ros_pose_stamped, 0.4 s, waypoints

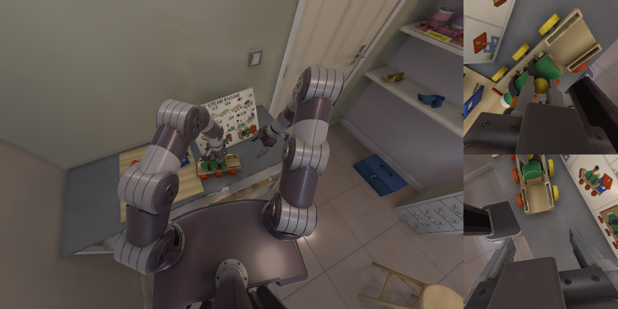R 425 -224 169, 2 49 -87, 100 -3 1, 94. L 429 -22 115, 0 1 -100, -80 -59 -1, 24. Base. Camera 8 -15 837, 51 -10 -85, -19 -98 0
right_pose: {position: {x: 0.4255, y: -0.2238, z: 0.1690}, orientation: {x: -0.693, y: -0.675, z: -0.183, w: 0.174}}
right_gripper: {position: 0.0940}
left_pose: {position: {x: 0.4295, y: -0.0221, z: 0.1150}, orientation: {x: -0.893, y: 0.450, z: 0.000, w: 0.004}}
left_gripper: {position: 0.0240}
base: {forward: 0.0000, left: 0.0000, turn_left: 0.000}

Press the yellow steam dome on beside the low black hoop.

right_pose: {position: {x: 0.4261, y: -0.2238, z: 0.1687}, orientation: {x: -0.693, y: -0.675, z: -0.183, w: 0.174}}
left_pose: {position: {x: 0.4287, y: -0.0208, z: 0.1030}, orientation: {x: -0.893, y: 0.451, z: 0.004, w: 0.004}}
left_gripper: {position: 0.0141}
base: {forward: 0.0000, left: -0.0001, turn_left: 0.000}
